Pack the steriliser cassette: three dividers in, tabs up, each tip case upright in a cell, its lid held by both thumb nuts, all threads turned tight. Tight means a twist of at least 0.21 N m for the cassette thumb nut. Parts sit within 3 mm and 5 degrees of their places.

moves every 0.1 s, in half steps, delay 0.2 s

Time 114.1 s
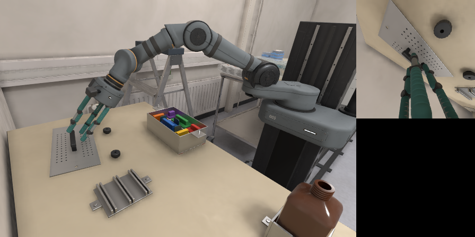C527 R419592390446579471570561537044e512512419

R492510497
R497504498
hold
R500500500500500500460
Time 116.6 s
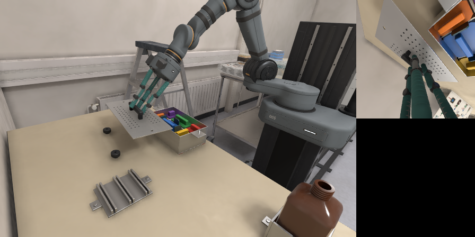C527 R475568406449578465564562545032e561473444

R605506527499492497500
R583514520499494497500e555490522
R554518512499496497500e527494511
R529518507e507502504
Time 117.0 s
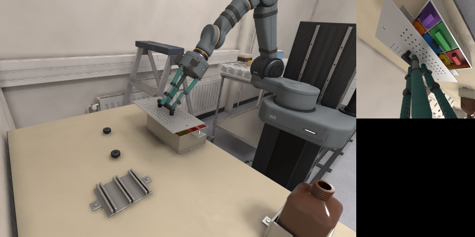C527 R499568413450578462562562547032e578470453

R514512504500498500500e499502502
hold
hold
hold
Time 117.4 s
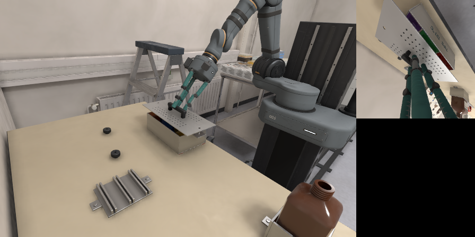C527 R505571414451578461562562548032e580470453

hold
hold
R500500500
R500502500500500500500
R502504501
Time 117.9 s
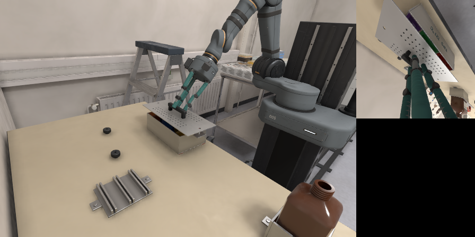C527 R505571414451578461562562548032e579470453

R502508501
R502510501
R500510500
R501510498
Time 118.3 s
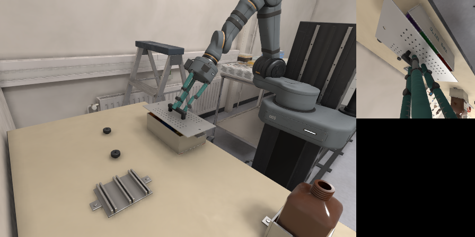C527 R505573414452579462562562548032e578471453

R501510498
R502508501
R502508501
hold
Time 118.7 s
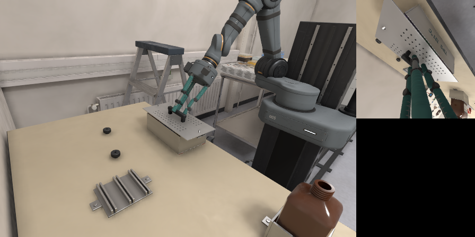C527 R505576414451578462562562548032e577473453

hold
hold
R500500500e489494495
R500502500501500498510e489492495
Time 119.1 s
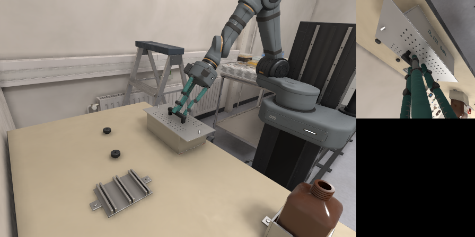C527 R505576414451578461562562548032e577473453

hold
R500500500
hold
R502496501
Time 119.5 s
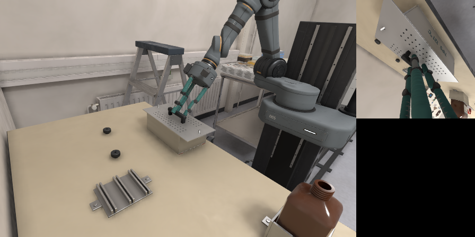C527 R505576414452579462562562548042e576472453

R509480508
R514464514
R494456508
R468456500502502497500
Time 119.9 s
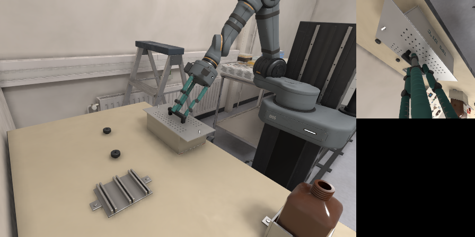C527 R507572416452579462562562548042e580469454

R443464498503506495506
R410488498503508495500
R387510496503508495500
R376528494504508493500
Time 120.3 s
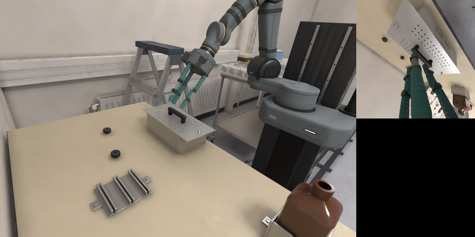C527 R498565416453580464565560548046e574468449

R375536493505508496500
R380540492504508498500
R384544494504508498500
R386548494503508499500
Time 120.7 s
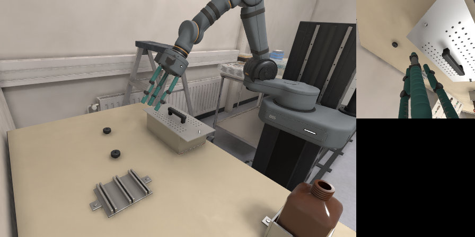C527 R469573414456584469571554545048e549476441

R392550492504506501500
R408544494504506501500
R430536494503506499500
R453526495
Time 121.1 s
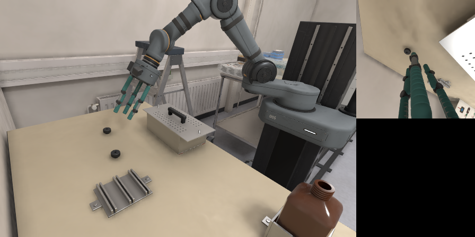C527 R449582413457586473574551544048e529489435

R472518495502504501500
R488508497
hold
R498500499
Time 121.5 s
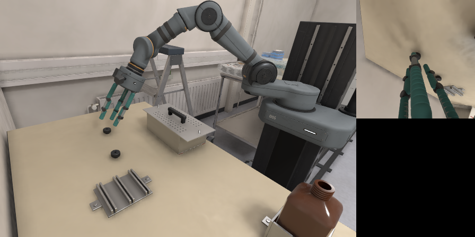C527 R440587412457587475576549542048e523495432

hold
hold
R500500500
R498504499
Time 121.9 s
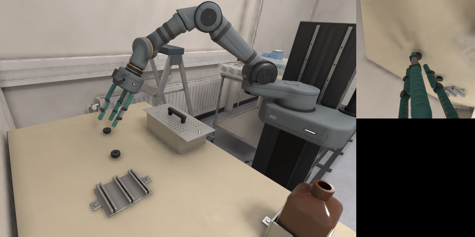C527 R439587412457587475576550542048e523495432

R491518496
R483528493
R483530493
R486524493
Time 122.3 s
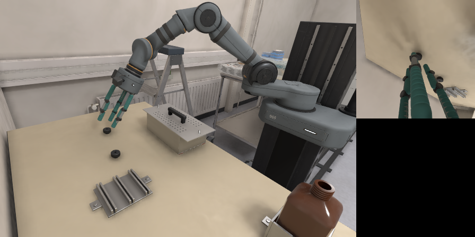C527 R438590412457587475576550542048e520498432

R489520495
R491516496
R494510498
hold
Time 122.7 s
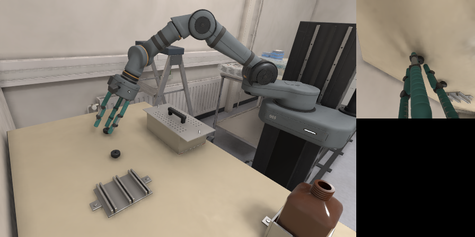C527 R435595410457587475576550542048e518502431

hold
hold
R500500500500500500484
hold
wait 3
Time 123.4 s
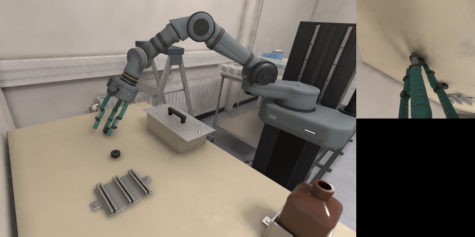C527 R434596410457587475576550542048e517503431

hold
hold
hold
hold
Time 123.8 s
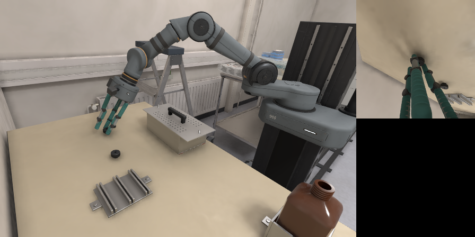C527 R434596410457587475576550542035e517503431

hold
R505478503500496500507
R514454507500492500500
R540438522500488500500
R566434535500482500500e555444547
R582438543498478499500
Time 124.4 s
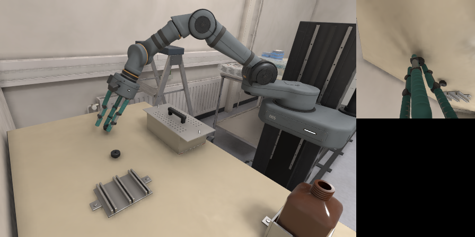C527 R438588412457586473573550546035e522496433

R590446549499478497500
R594454551499478497500
R595460549499478497500
R594466551499478497500
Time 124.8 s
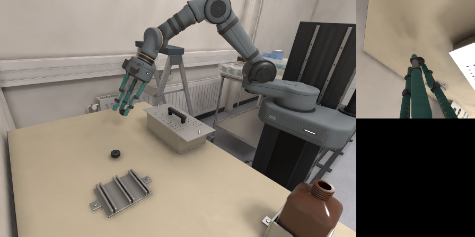C527 R457575423461586467565551557035e537484445

R594474551499478497500
R580488542499480497500
R564500533499482497500
R543510522499486497500
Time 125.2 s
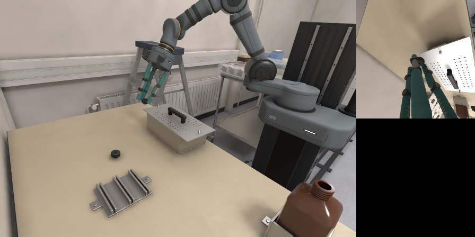C527 R476569433467586462556551566035e551477454

R524514511499490497500
R511512505
R503506502500498500500
hold
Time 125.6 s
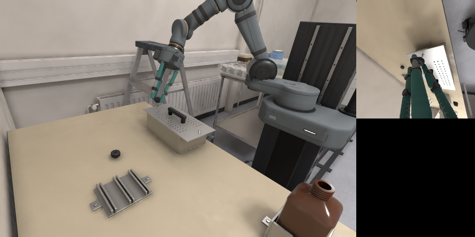C527 R482571436471586459551550570035e553477457

hold
hold
hold
R498502499502500501500
hold
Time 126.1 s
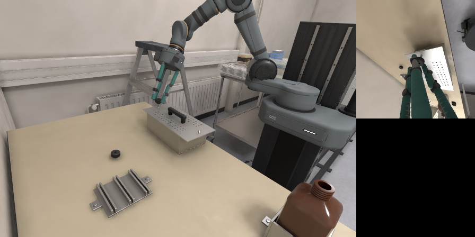C527 R483572437471586459551550570035e553477458

R498506499
R500510500
R500512500
R500512500
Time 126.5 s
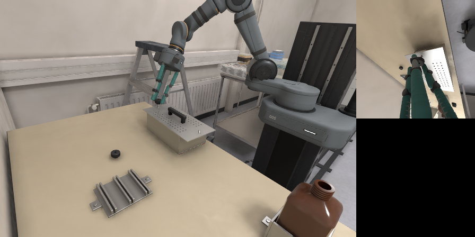C527 R482573436470586459550550570035e553477457

R502512501
R500512500
hold
hold
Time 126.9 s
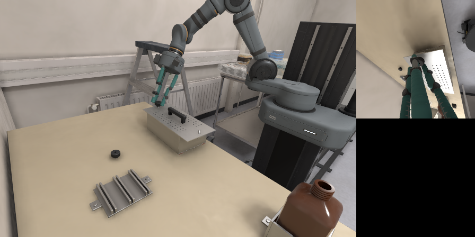C527 R483575436470586459551550570035e552478458

R500500500502500501511
hold
hold
hold
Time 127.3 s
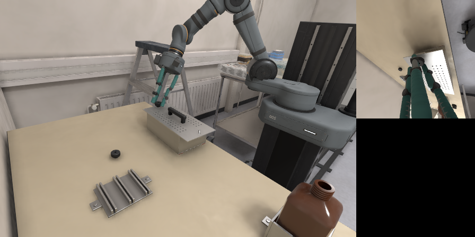C527 R483576436470587460550550570040e552478457

hold
hold
R500492500
R500474500
R499468502505486503500
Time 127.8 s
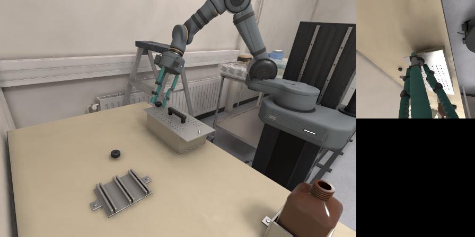C527 R483575436470587460550550570046e552477457

R497478501517456514500
R494492501526432522460
R493498500530418527460
R492502502533414529460
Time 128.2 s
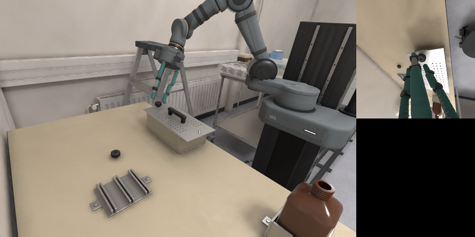C527 R482570436473588461523545586045e553477457

R493504503533414529460
R493506503527430525500
R496508502514466512500
R496510502
